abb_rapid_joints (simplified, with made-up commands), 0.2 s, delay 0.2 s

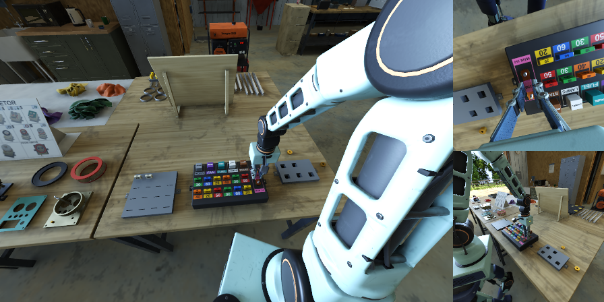R joints -13 17 10 130 -6 33 5, 363 136 81, 1 0 -100, -40 92 -1, 19. Torso joints 375. Base. Camera -7 159 657, 61 20 -77, 31 -95 0
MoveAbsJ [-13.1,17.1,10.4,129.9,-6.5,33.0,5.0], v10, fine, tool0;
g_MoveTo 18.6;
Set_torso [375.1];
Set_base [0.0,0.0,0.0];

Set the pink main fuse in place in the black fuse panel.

MoveAbsJ [-12.6,17.3,10.7,129.8,-6.0,32.8,4.3], v10, fine, tool0;
g_MoveTo 0.7;
